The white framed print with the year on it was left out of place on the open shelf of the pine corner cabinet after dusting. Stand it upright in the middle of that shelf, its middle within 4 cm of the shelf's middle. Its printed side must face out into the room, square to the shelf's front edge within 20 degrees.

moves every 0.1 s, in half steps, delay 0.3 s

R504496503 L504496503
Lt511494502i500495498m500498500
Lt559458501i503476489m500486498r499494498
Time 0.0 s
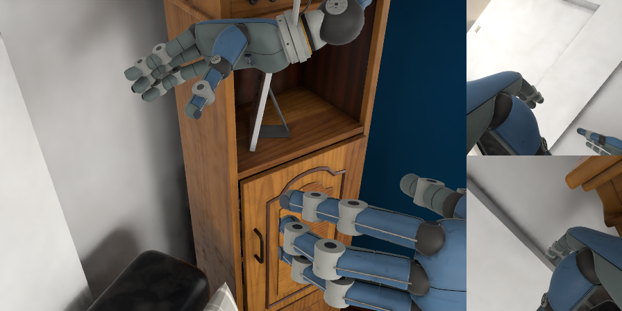C536 R468590422430536439437507577154t526483696i537667699m507668700r478668694e595513511 L534589348448523582585523547153t526517696i537333699m507332700r478331694e679535260

Lt591411479i506455473m500464493r498481493
Lt577374447i509448462m501447481r494454477
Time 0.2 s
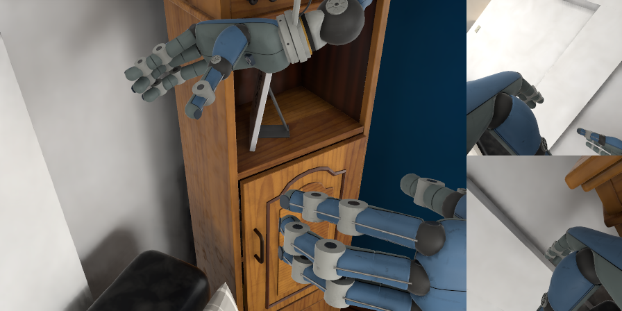C536 R468590422430536439437507577154t526483696i537667699m507668700r478668694e595513511 L534588348448523582585523547153t529516697i537332698m507332700r478331694e679535260

Lt513368427i506466471m501445468r494455474
R502498500 Lt470407444m501471479r494464473
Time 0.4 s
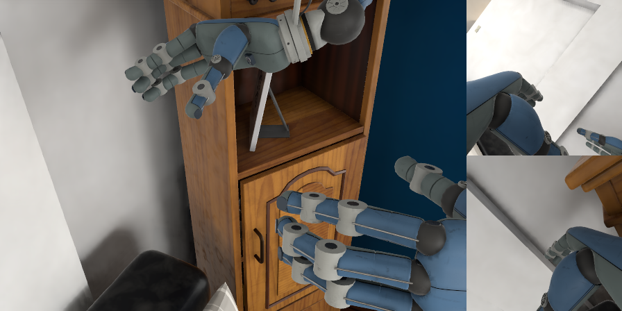C536 R469590422430536439437507577154t526483696i537667699m507668700r478668694e595513511 L534588348448523582585523547137t590474696i540310688m507314697r477323691e679535260

Lt470459476i501491491m500485486r497486487
Lt485490496i502494494m500496497
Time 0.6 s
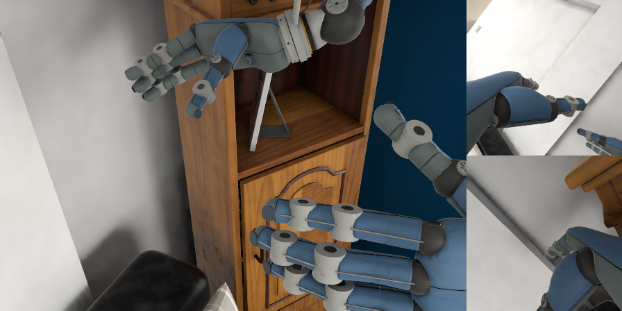C536 R468590422430536439437507577154t526483696i537667699m507668700r478668694e595513511 L534588348448523582585523548077t629381646i545282667m508273679r472287673e679534260

Lt495507511i503508506m500544528r501520516
Lt487519522i504522519m500633524r505588534
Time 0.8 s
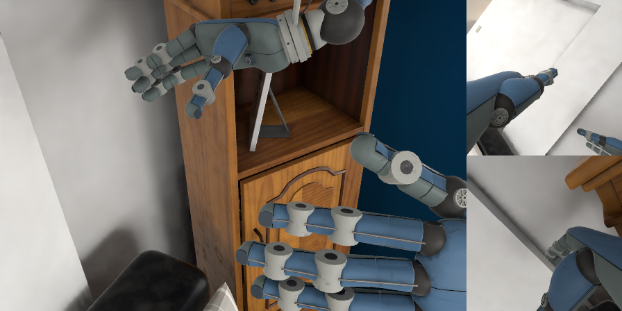C536 R468590422430536439437507577154t526483696i537667699m507668700r478668694e595513511 L534589348448523582585522547043t600340621i545279664m508262669r470272660e679535260

Lt475528525i504531523m501666457r510652492
Lt465527516i502534521m502613410r510635425
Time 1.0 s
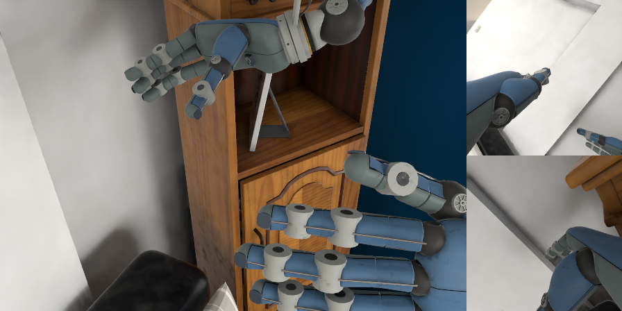C536 R468590422430536439437507577154t526483696i537667699m507668700r478668694e595513511 L534588348448523582585523547040t596341625i547279663m508271678r470278665e679535260

Lt474514507r504566406
Lt487504497i499514506r502510445
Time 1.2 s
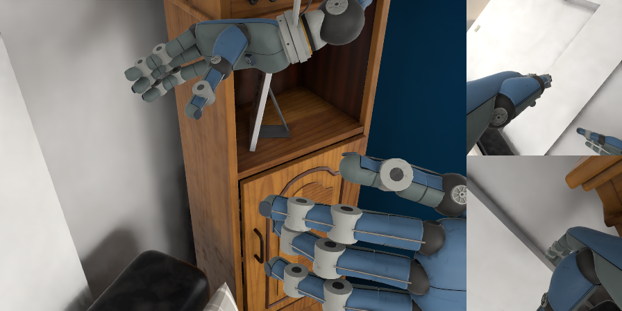C536 R468590422430536439437507577154t526483696i537667699m507668700r478668694e595513511 L534588349449523583586523546000t582358644i550298680m508400684r478374690e679535260

Lt497505501m500500489
L502498502m500498492r500499495
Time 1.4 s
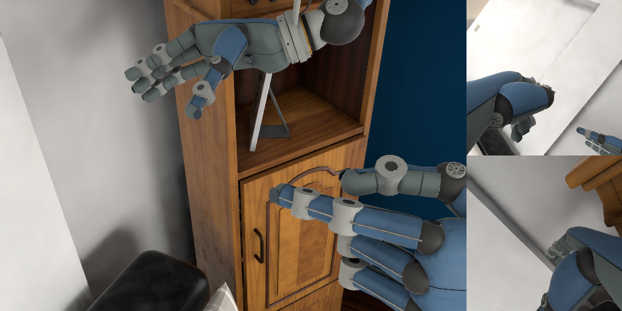C536 R468590422430536439437507577154t526483696i537667699m507668700r478668694e595513511 L534588348449524582585523547000t559371651i551319691m509437616r481442613e679535260

L500506516500504500500
L498518538498508498500t500502501m500499498
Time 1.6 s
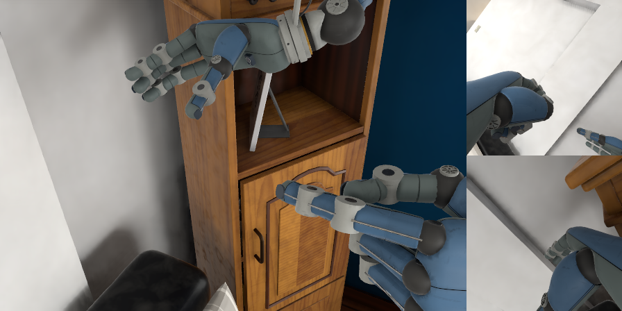C536 R468590422430536439437507577154t526483696i537667699m507668700r478668694e595513511 L534588348448523582585523547000t556372648i550324693m510437609r482440597e679535260

L495534570497516495500
L491548596495522493500
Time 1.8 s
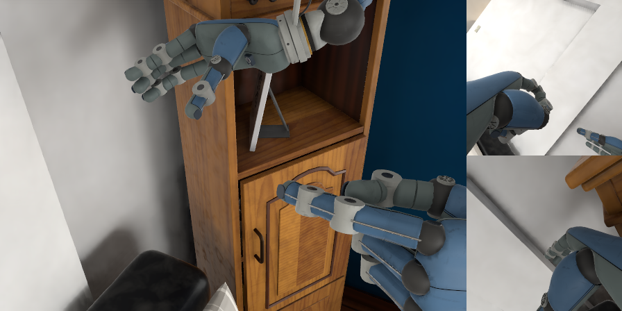C536 R468590422430536439437507577154t526483696i537667699m507668700r478668694e595513511 L534589349449523583585523547000t556376651i550324693m509435604r482440595e679535260

L491558612493526491500
L490562620493528491500
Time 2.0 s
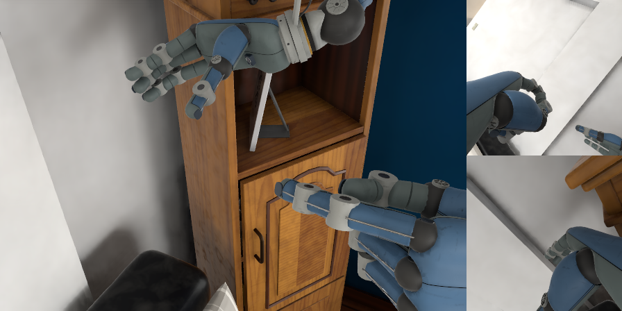C536 R469590422430536439437506577154t526483696i537667699m507668700r478668694e595513511 L534591353452524584587522543000t556376651i550324693m509435603r482440595e675536261

L491562622493528491500
L491562622493526491500
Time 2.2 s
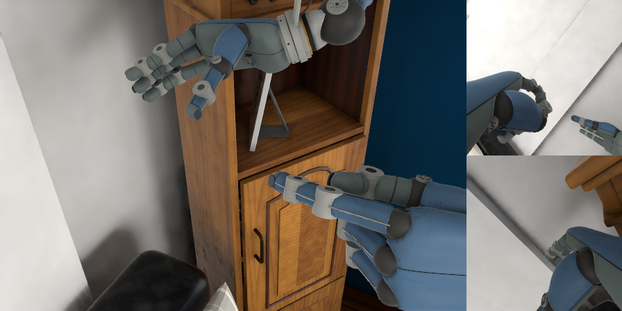C536 R468590422430537439437507577154t526483696i537667699m507668700r478668694e595513511 L533596362459527587591521536000t556376651i550324693m509435603r482440595e669538262

L492562620495524491500e396540543
L492564620495524491500e395544549
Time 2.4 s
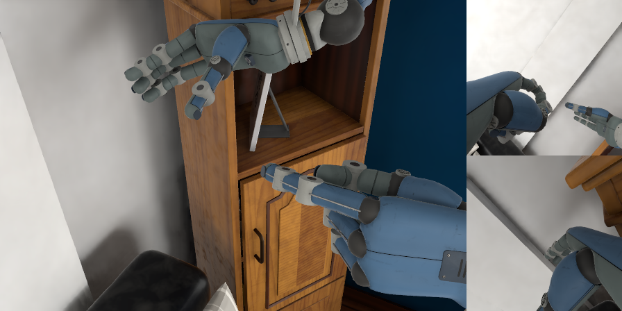C536 R468590422430537439437507577154t526483696i537667699m507668700r478668694e595513511 L532602373468530590594519528000t556377651i550324693m509435603r482440595e661541264

L491564622495524493500e397552549
L489564622495522493500
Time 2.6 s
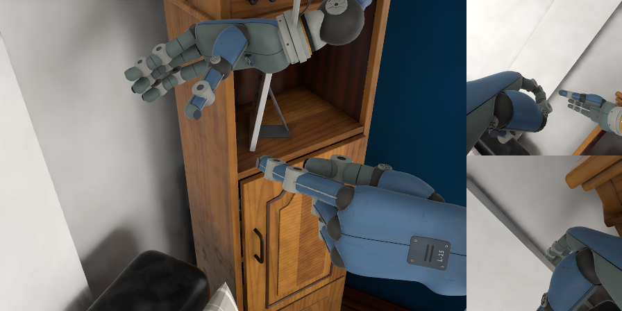C536 R468590422430536439437507577154t526483696i537667699m507668700r478668694e595513511 L532607383476532591597516520000t556377651i550324693m509435603r482440595e653543267

L491564622495522493500
L492564620495520493500
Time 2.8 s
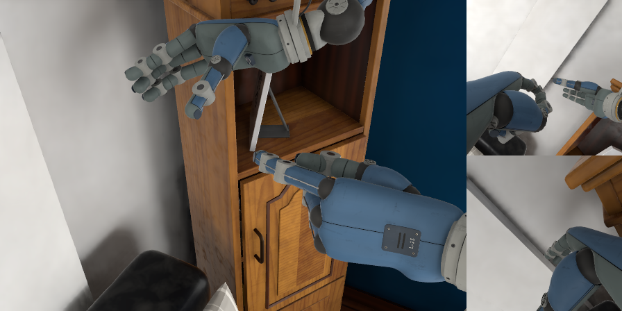C536 R468590422429536439437507577154t526483696i537667699m507668700r478668694e595513511 L531613393484534592598514512000t556377651i550324693m509435603r482440595e645547271

L494562620495520493500
L496562621495520493500
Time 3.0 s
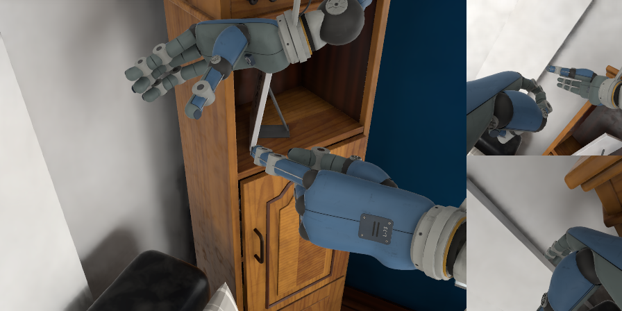C536 R468590423429536439437507577154t526483696i537667699m507668700r478668694e595513511 L530619403491536593599512505000t556377651i550324693m509435603r482440595e638552275

L498562621495518493500
L498562621497518495500e418560585
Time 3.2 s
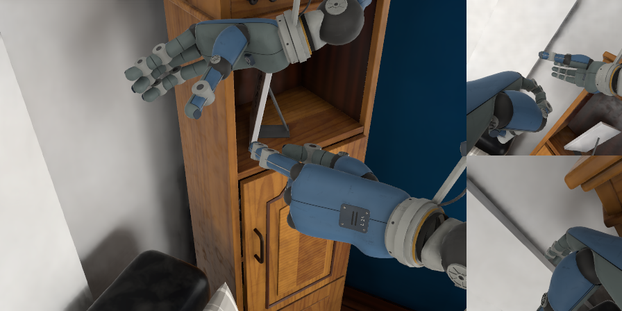C536 R468590423430536439437507577154t526483696i537667699m507668700r478668694e595513511 L530625413498538593600510498000t556377651i550324693m509435603r482440595e631558279

L498562621497516495500e420522611
L500562621497516495500
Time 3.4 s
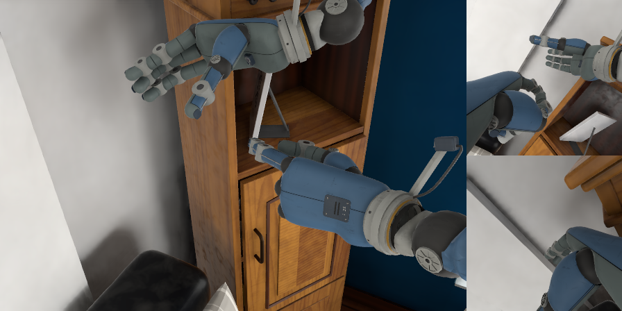C536 R468590423430536439437507577154t526483696i537667699m507668700r478668694e595513511 L530630424506540592599507491000t556377651i550324693m509435603r482440595e624566283

L504562622495516495500
L506560622495514495500
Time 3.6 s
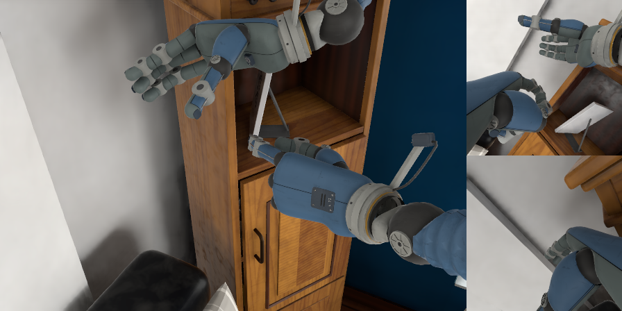C536 R468590423430536439437507577154t526483696i537667699m507668700r478668694e595513511 L530636434512540591599505485000t556377651i550324693m509435603r482440595e617568292

L507554610495512495500e449514624
L508542590496508497500
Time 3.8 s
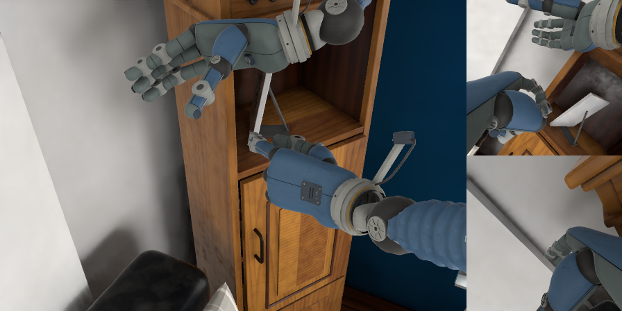C536 R468590423430536439437507577154t526483696i537667699m507668700r478668694e595513511 L530641444518541590598503479000t556377651i550324693m509435603r482440595e611567303

L507526558
L506512527498500500500
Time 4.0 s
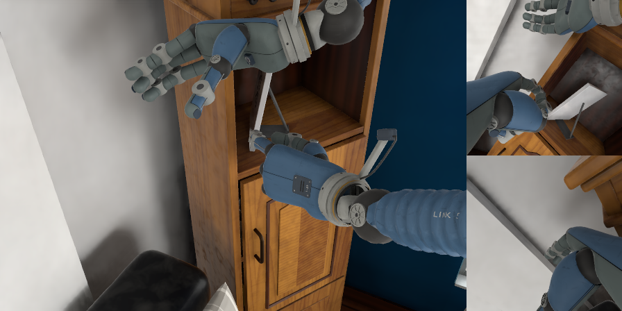C536 R468590423430536439437507577154t526483696i537667699m507668700r478668694e595513511 L531646454523541588597501474000t556377651i550324693m509435603r482440595e607567314

hold
hold
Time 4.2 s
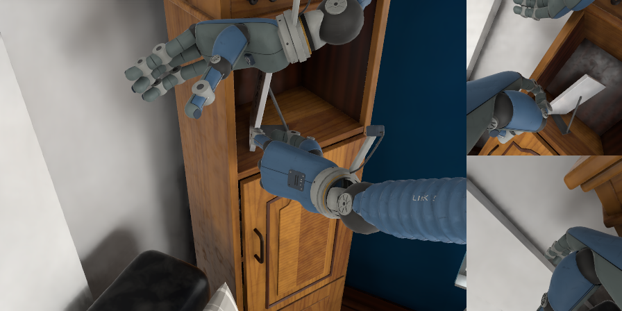C536 R468591423430536439437507577154t526483696i537667699m507668700r478668694e595513511 L532650461526542587596500472000t556377651i550324693m509435603r482440595e605569320

hold
L504496501
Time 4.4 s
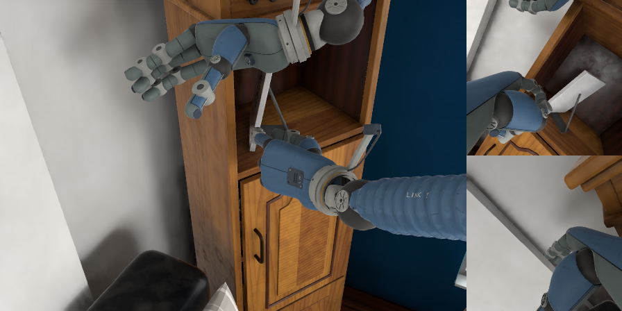C536 R468590423430536439437507577154t526483696i537667699m507668700r478668694e595513511 L532650462526542587596500472000t556377651i550324693m509435603r482440595e604569321

L501494506
L494486525
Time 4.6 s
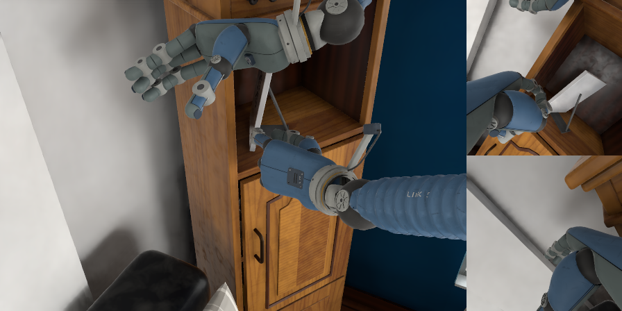C536 R468590422430536439437507577154t526483696i537667699m507668700r478668694e595513511 L532650461525542587596500472000t556377651i550324693m509435603r482440595e604569321

L487478549
L483474570e485498575
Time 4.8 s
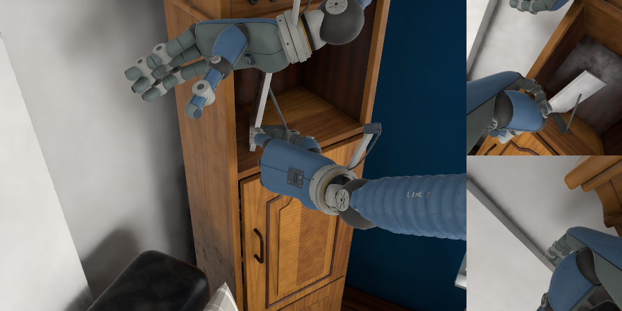C536 R468590423430536439437507577154t526483696i537667699m507668700r478668694e595513511 L532650462525542587596500472000t556377651i550324693m509435603r482440595e604569321

L484478580e484506578
L486486579500498502500e485516573
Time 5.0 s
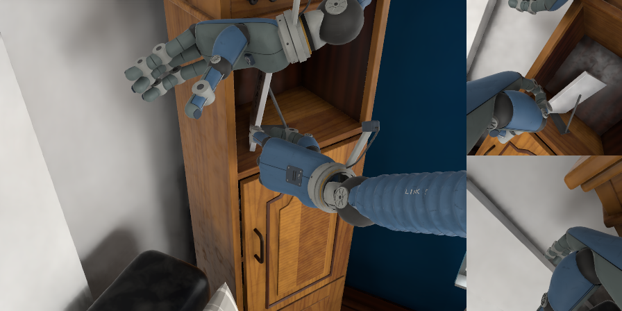C536 R468590423430536439437507577154t526483696i537667699m507668700r478668694e595513511 L530649465525542587596500472000t556377651i550324693m509435603r482440595e604568324

L490492567
L494496552
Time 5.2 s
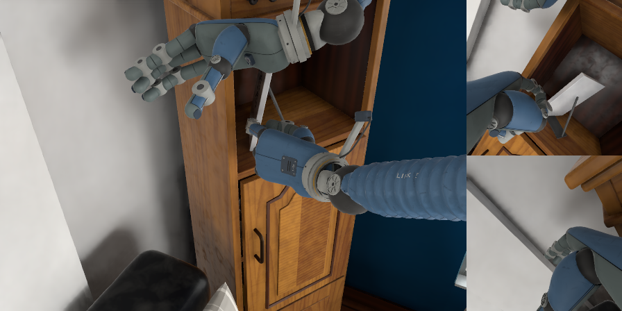C536 R468590423430536439437507577154t526483696i537667699m507668700r478668694e595513511 L528647472526542587596500471000t556377651i550324693m509435603r482440595e602568331

L500498536
L513498518
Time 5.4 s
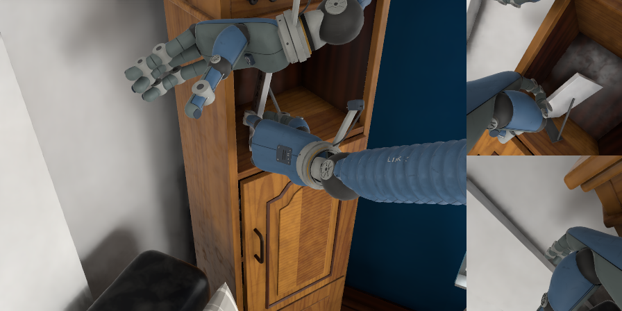C536 R468590423430536439437507577154t526483696i537667699m507668700r478668694e595513511 L527647478526543587596500471000t556377651i550324693m509435603r482440595e601568336

L527498506502494500500
L539498498
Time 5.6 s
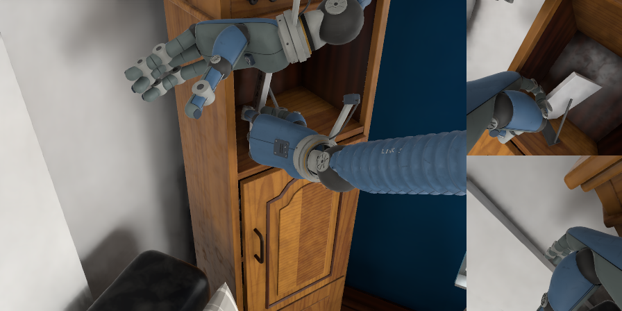C536 R468590423430536439437507577154t526483696i537667699m507668700r478668694e595513510 L527647482526543587596500471000t556377651i550324693m509435603r482440595e601569339

L544498493e499554443
L546498493502498500500e501526468
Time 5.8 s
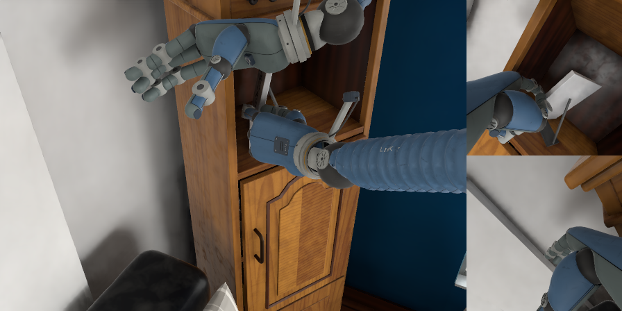C536 R468590423430536439437507577154t526483696i537667699m507668700r478668694e595513510 L528647483525543587596500472000t556377651i550324693m509435603r482440595e601571338

L547496495502498502500i500501501e504478501
L559498499502496502500e511420536
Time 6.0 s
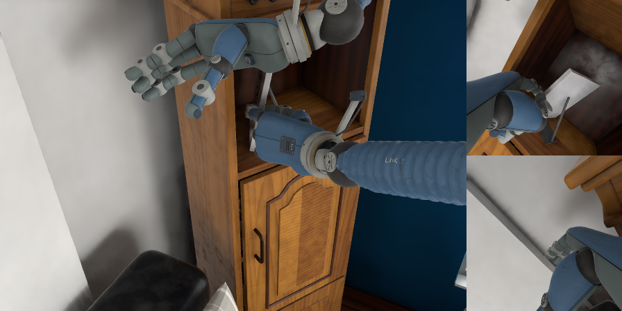C536 R468590423430536439437507577154t526483696i537667699m507668700r478668694e595513511 L530647482524543587597500474000t556377651i550324693m509435603r482440595e600577331

L577496500500494502500e516398551
L591498502498494500500
